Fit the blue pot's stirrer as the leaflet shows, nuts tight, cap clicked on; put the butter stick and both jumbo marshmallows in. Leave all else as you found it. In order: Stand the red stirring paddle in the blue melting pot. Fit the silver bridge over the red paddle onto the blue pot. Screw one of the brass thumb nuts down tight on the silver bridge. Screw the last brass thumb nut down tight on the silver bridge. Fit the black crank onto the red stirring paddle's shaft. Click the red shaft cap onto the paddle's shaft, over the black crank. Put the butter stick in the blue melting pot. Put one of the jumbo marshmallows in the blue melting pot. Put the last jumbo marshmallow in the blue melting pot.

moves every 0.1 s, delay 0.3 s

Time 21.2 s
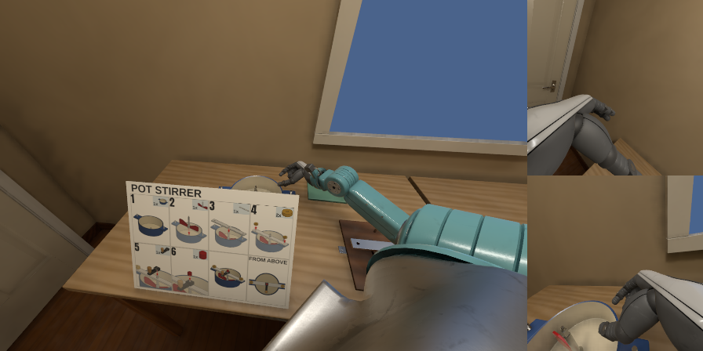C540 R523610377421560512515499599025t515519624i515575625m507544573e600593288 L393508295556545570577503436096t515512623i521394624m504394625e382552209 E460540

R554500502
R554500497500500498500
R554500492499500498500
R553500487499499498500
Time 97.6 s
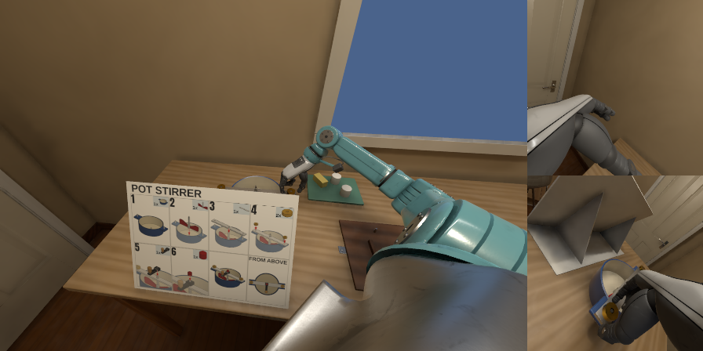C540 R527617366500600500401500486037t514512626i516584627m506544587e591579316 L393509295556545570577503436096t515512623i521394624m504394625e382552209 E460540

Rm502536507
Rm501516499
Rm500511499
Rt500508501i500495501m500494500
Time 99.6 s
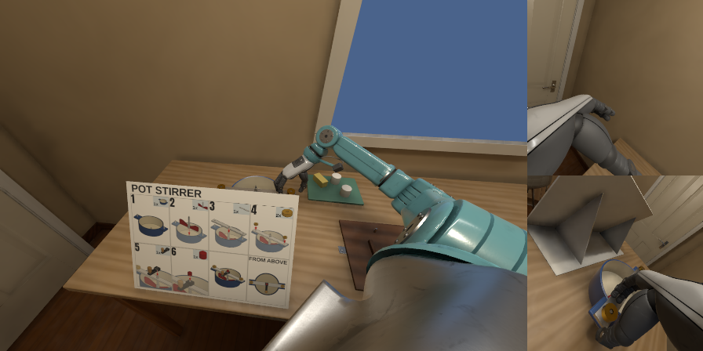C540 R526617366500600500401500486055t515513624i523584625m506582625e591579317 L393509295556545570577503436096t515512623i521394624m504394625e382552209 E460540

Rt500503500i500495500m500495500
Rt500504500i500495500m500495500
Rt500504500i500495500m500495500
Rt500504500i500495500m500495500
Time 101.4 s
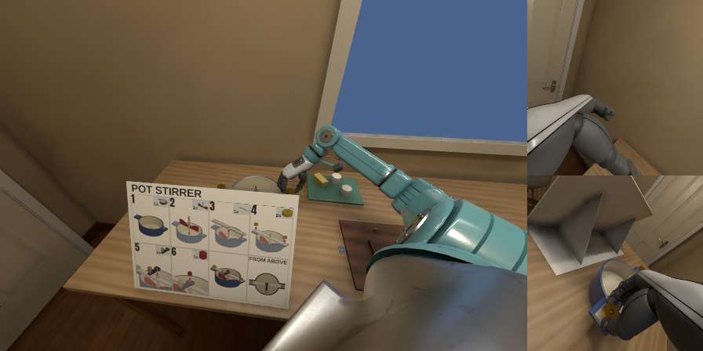C540 R526617366500600500401500486021t516528624i524564625m506564625e591579317 L393509295556545570577503436096t515512623i521394624m504394625e382552209 E460540

R501500501500538500500
R501500500500539501500
R500500500500539501500t501523492i498488496m500487495
R500499501500533500500t502526491i498487496m500486495
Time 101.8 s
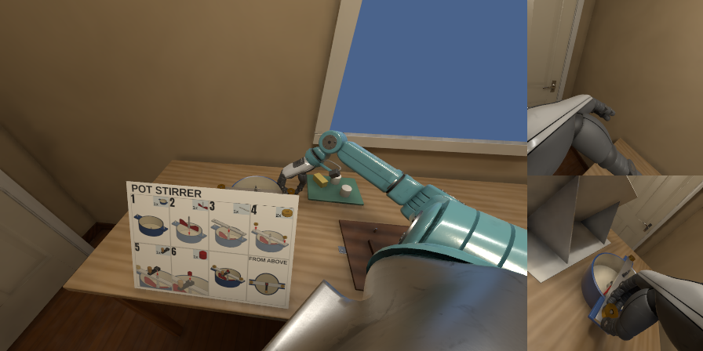C540 R526617366501600500403501524021t516528624i524564625m506564625e596581310 L393509295556545570577503436096t515512623i521394624m504394625e382552209 E460540

R500499501500519500500t502529489i498486495m500485493
Rt502527490m500485494
Rt503528490i498487496
Rt503529489i498487495m499485493
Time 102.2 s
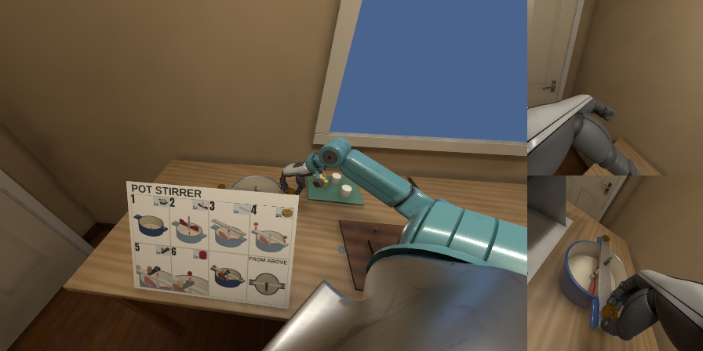C540 R526617366500600500423500563020t515528624i524563625m506564625e598584305 L393509295556545570577503436096t515512623i521394624m504394625e382552209 E460540

R501499500500501500500
R501500500500512500500
R500500500500526500500
R500500500500535500500
R500500500500537500500t503528490i497488496
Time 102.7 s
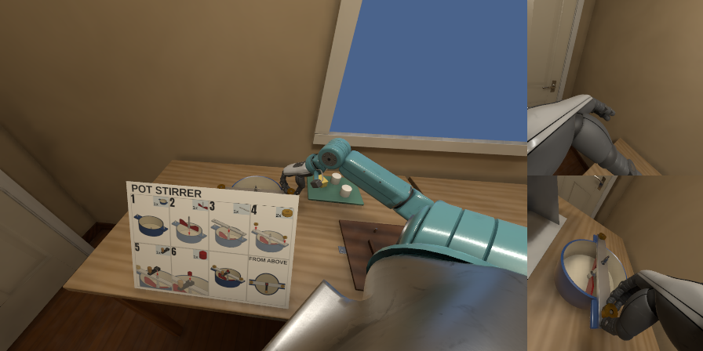C540 R526617366500600500427500569020t515528624i525563625m507564625e597585304 L393509295556545570577503436096t515512623i521394624m504394625e382552209 E460540

R501500500500537500500t502520494i498491498m499488496
R501499501500536500500m499488495
R501499501500526500500t505523492i498490496m499486494
Rt507527491i497489496m499484493
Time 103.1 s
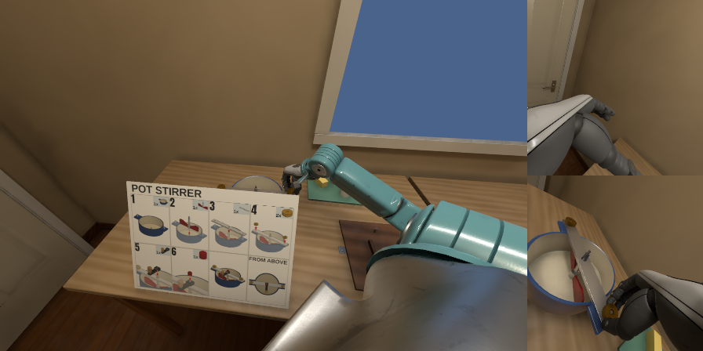C540 R526617366500600500470500595020t514528624i524563625m507564625e591592304 L393509295556545570577503436096t515512623i521394624m504394625e382552209 E460540

Rt508530488i497488495m499483492
hold
Rt509529489i498488496
R502499500500504500500
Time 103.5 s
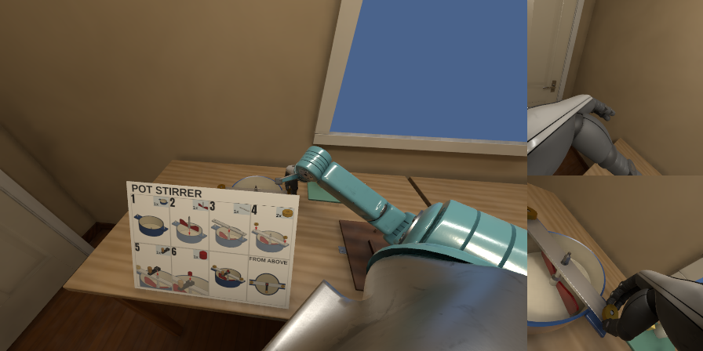C540 R526617366500600500492500600020t512528624i524562625m507565626e586595305 L393509295556545570577503436096t515512623i521394624m504394625e382552209 E460540

R502500500500514500500
R502500500500522500500
R502500500500526499500
R502500500500523499500
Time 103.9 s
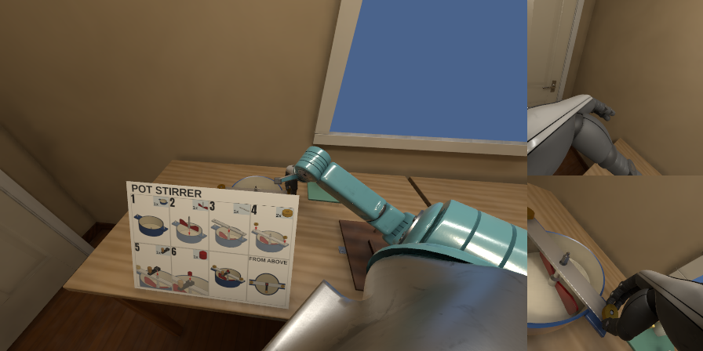C540 R526617366499600500500500600020t513528624i524562625m508565626e584596305 L393509295556545570577503436096t515512623i521394624m504394625e382552209 E460540

R502500500499513499500t510529489m498482492
R502500500499505500500
hold
Rt513529489
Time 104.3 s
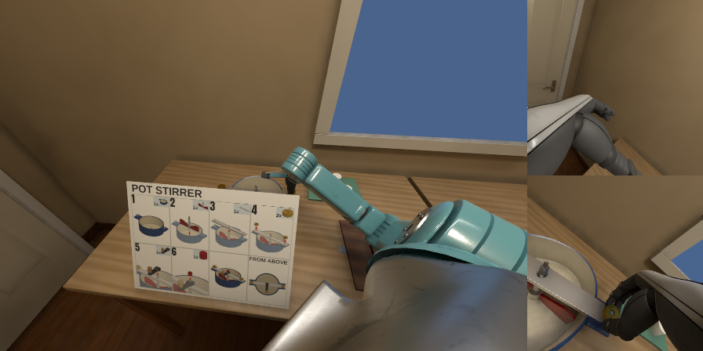C540 R526617366500600500528500596019t511529624i525561625m508566626e577599308 L393509295556545570577503436096t515512623i521394624m504394625e382552209 E460540

Rt511525491m498486495
Rt510522493i498494498m498485493
Rt507508500i498508503m498480484
Rt504485503i495527503m498474466
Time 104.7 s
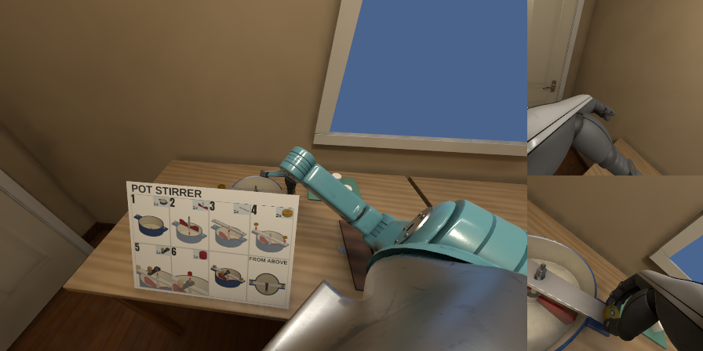C540 R526617366500600500529500596020t512528624i525561625m507566626e576599308 L393509295556545570577503436096t515512623i521394624m504394625e382552209 E460540

Rt500466501i492537500m498480458
Rt499468499i494528499m497483456
Rt501480498i494519496m500491464
Rt502480497i498510497m501494461
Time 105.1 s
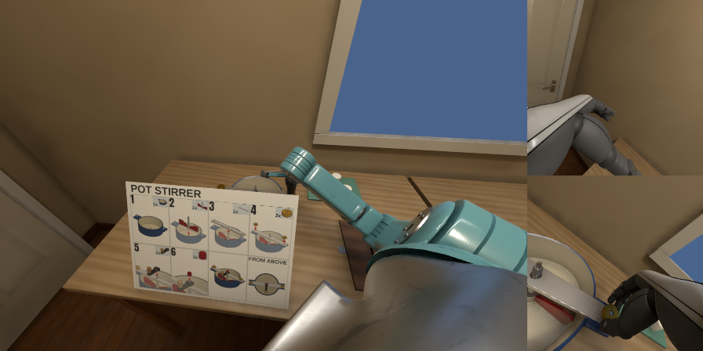C540 R526619365500600498530502596043t514511627i521585628m506553612e576600306 L393509295556545569577503436096t515512623i521394624m504394625e382552208 E460540

Rt502476494i498507497m501496458
R500494500t502473493m502499456
Rt501485494
Rt500499500i500501500m500499498
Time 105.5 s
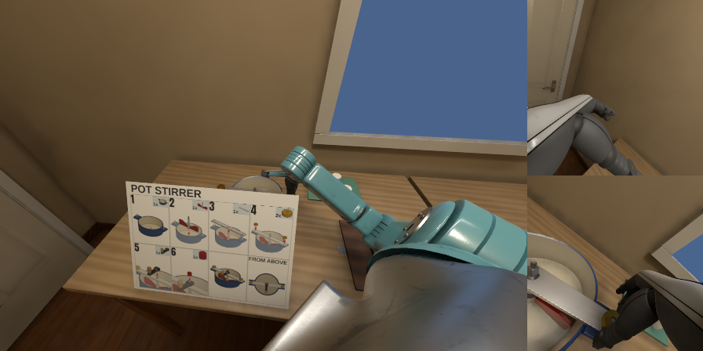C540 R526619365498600497530503595069t515491624i516604624m505546600e576600307 L393509295556545569577503436096t515512623i521394624m504394625e382552208 E460540

Rt499506502m500497504
Rt499509503
Rt500506502m500499504
Rm500499503
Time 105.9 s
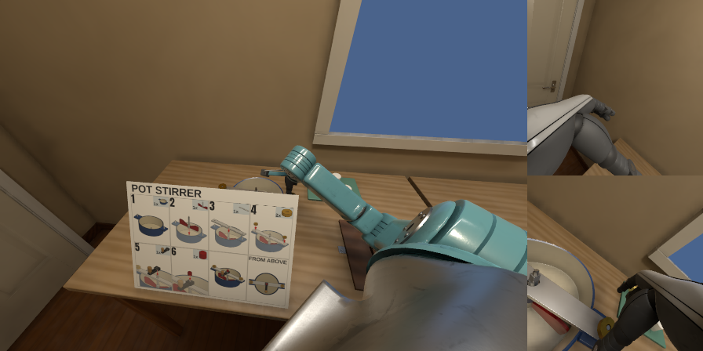C540 R526617366500600500530500595079t516482621i515606623m506545570e576599308 L393509295556545570577503436096t515512623i521394624m504394625e382552209 E460540

hold
hold
hold
R500492500t500502501i500498501
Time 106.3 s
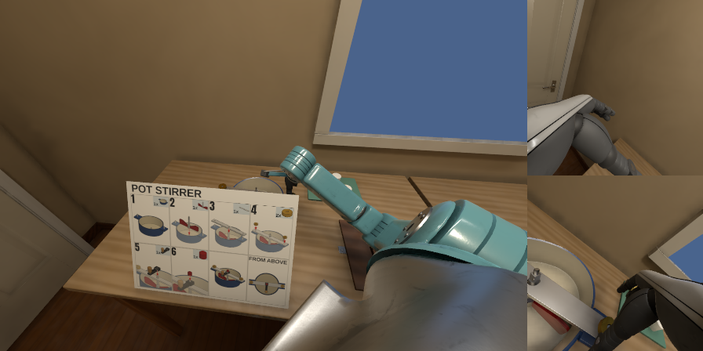C540 R526617366500600500530500596072t516487623i515606624m506544574e576599308 L393509295556545570577503436096t515512623i521394624m504394625e382552209 E460540

R503484499t500507502i500496501
R514481496500499501500t500517504i500486504m500500498
R526484491501498502500t499505501i500498501m499500500
R540491486501497504500t499506499i499497499
R549497484500497504500t500506498i500495498m500500501
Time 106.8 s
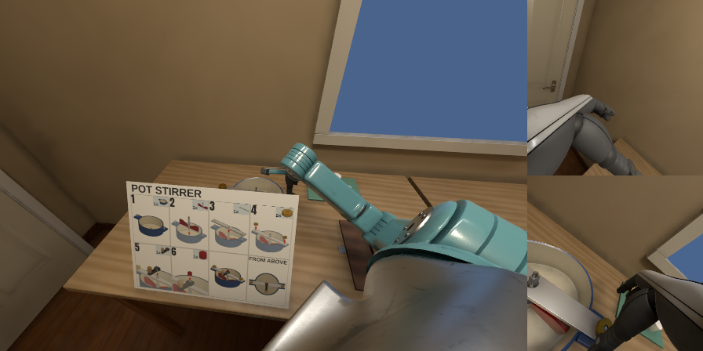C540 R527613366500600500530500596065t516492624i515601625m506544574e577598309 L393509295556545570577503436096t515512623i521394624m504394625e382552209 E460540

R553500483500497504500t500508499
R553500483501497504500t500510500i500491500
R553500482501496504500t500512500i500488500
R553501480501497504500t500511500i500487500
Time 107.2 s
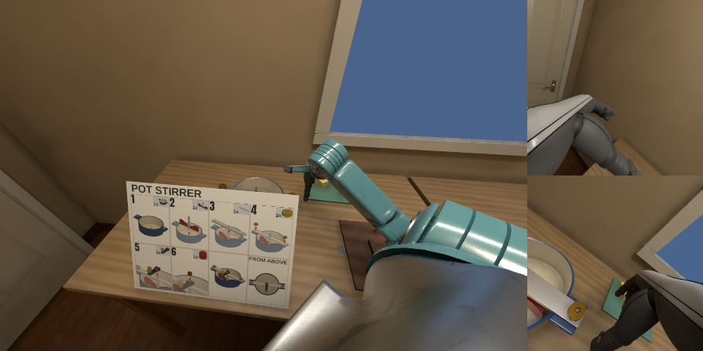C540 R544609360494600500525501597050t515503624i515592626m506544574e592598293 L393509295556545570577503436096t515512623i521394624m504394625e382552209 E460540

R552502478501497504500t500510500i500489500
R551503476501497504500t500509500i500488500
R549504473501497505500t500508500i500495500
R548505471501497505500t500502500i500494500
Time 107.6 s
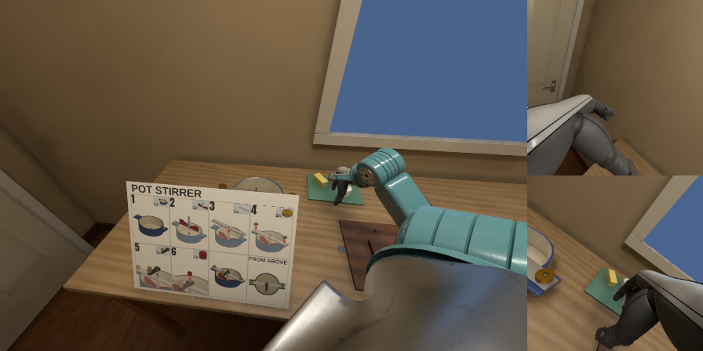C540 R566610352487599501520501598031t515515624i515578625m506544574e598598269 L393509295556545569577503436096t515512623i521394624m504394625e382552209 E460540

R546507469500497504500t500503500
R544508467500497504500t501507498i501491498
R542509464501496504500t501519495i502481494m500500497
R540510462501496505500t500501500i500499500m500499500
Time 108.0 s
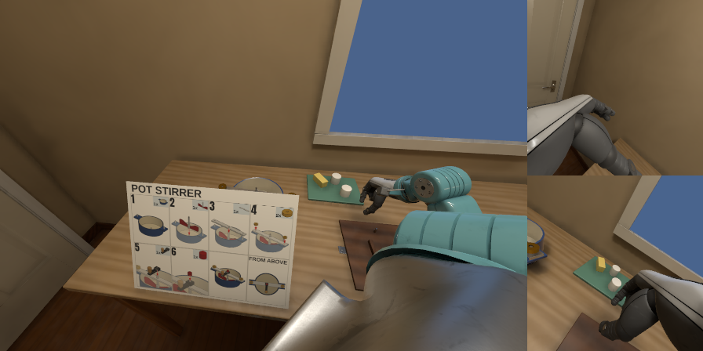C540 R586612340480598502515501599019t515522625i515570626m506544574e597596249 L393509295556545570577503436096t515512623i521394624m504394625e382552209 E460540

R538510461500497505500t500505499i500496499m500500499
R537511461500497504500t499491502i498511503m500500502
R537511461500496504500e495493483
R536513461500496504500
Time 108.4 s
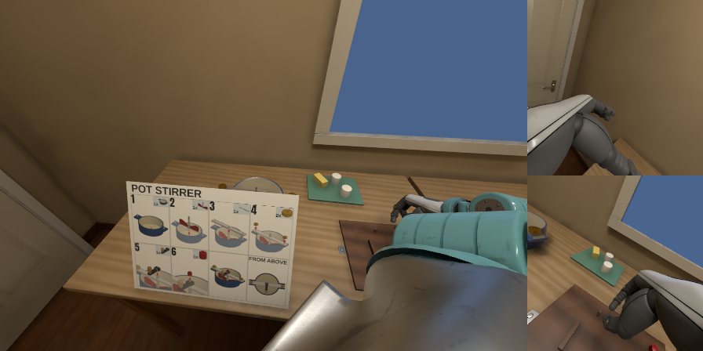C540 R603615325473596502510501599004t516532623i516560623m506543573e594592234 L393509295556545570577503436096t515512623i521394624m504394625e382552209 E460540

R529519466501496505500
R521524472501497505500i500501500
R510524484500497503500
R501520494499498502500
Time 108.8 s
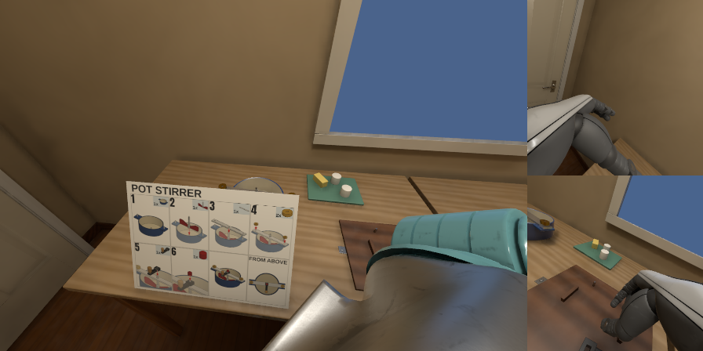C540 R618620309467594501505500600014t515526624i515567625m506544574e593589228 L393509295556545570577503436096t515512623i521394624m504394625e382552209 E460540

R497512500
hold
hold
hold
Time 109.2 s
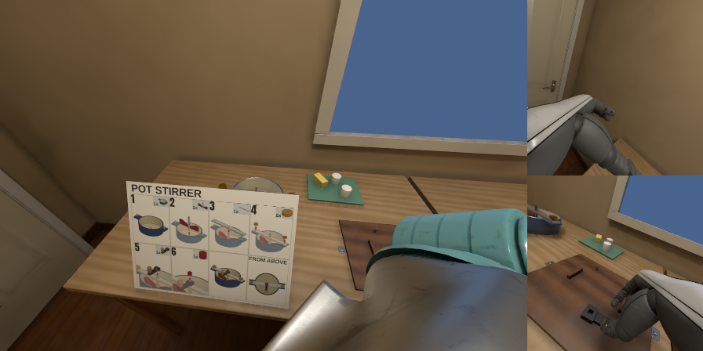C540 R621629303462593500501500600015t515525624i515568625m506544574e591591229 L393509295556545570577503436096t515512623i521394624m504394625e382552209 E460540

R497506500
R495513499t500502500i500498500
R494515499t500504500i500496500
R495514500i500496500
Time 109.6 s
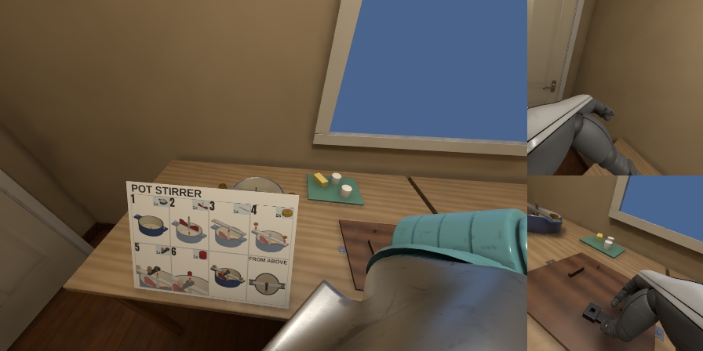C540 R621630303462593500501500600015t515525624i515568625m506544574e591591229 L393509295556545570577503436096t515512623i521394624m504394625e382552209 E460540

R497509501t500503500i500496500
R499504500t500503500i500496500
Ri500496500
Rt500503500i501495500
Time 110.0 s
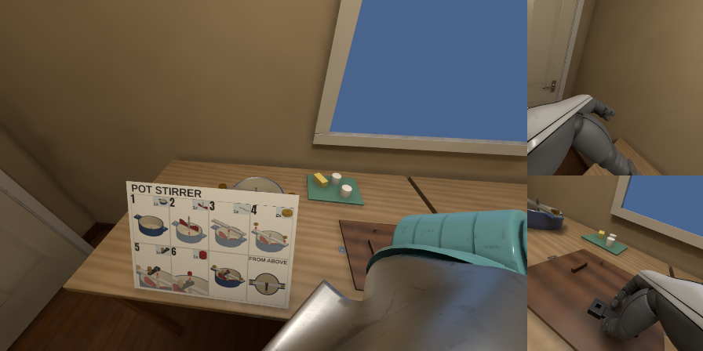C540 R618636303462593500501500600010t515529624i515564625m506544574e589593229 L393509295556545570577503436096t515512623i521394624m504394625e382552209 E460540

Rt500503500i501495500
R500502500500500500500t500499500i500499499
Rt500505499i500495498m500500499
Rt500510497i501490496m500500497
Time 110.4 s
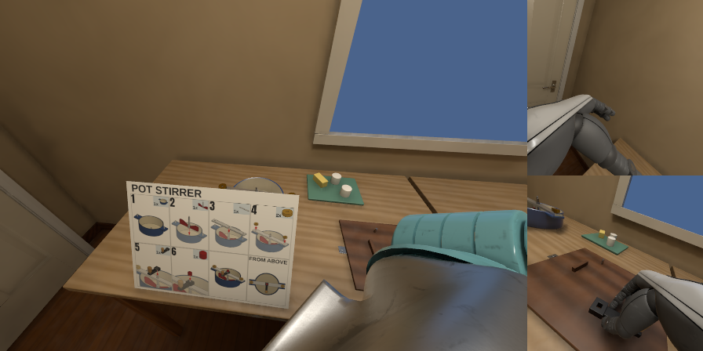C540 R618636303462593500501500600007t515530624i516561626m506544574e589593229 L393509295556545570577503436096t515512623i521394624m504394625e382552209 E460540

Rt501513496i502488496
Rm500500497
R500501500m500500497
Rt500511497m500500497
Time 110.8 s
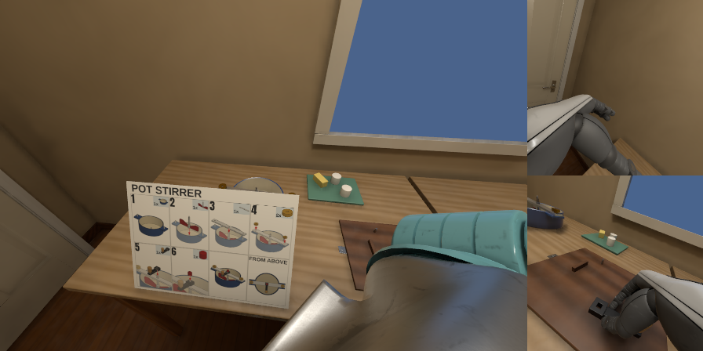C540 R618636303463593500501500600006t516531624i516559625m506544573e589593229 L393509295556545570577503436096t515512623i521394624m504394625e382552209 E460540

Rm500500497
Rm500500497
R500500500
R498493501500499500500m500500497
R493486504500498500500t500510497i501491497m500500497
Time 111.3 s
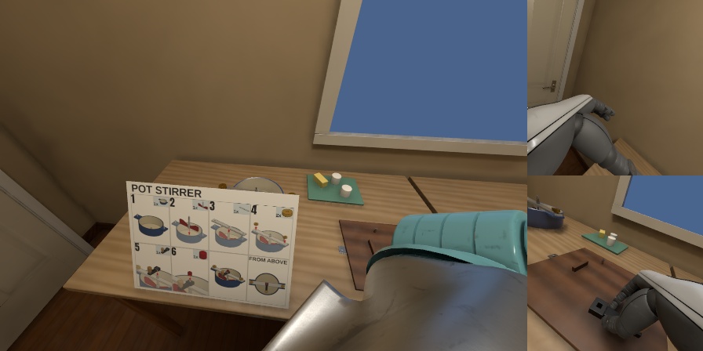C540 R618636303463593500501500600005t516531624i516559625m507544568e589593229 L393509295556545570577503436096t515512623i521394624m504394625e382552209 E460540

R480481512500494500500t501506499i501495499m500500497
R467481520500490500500t501504499i501496499m500501498
R458480525500487500500t501505499i501495499
R454479527500487500500t501506498i501493498
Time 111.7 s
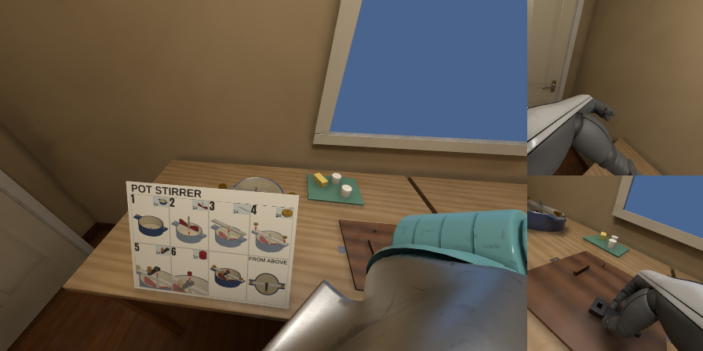C540 R615631305463593499497500600005t515531624i516560625m507544564e589592228 L393509295556545570577503436096t515512623i521394624m504394625e382552209 E460540

R453479527500487501500t501508498i501492498e508505518
R453479526501486501500t501509498i501491497
R454480527501486501500t501510497i502489496
R454481527500486500500t501512497i502488496m500500499
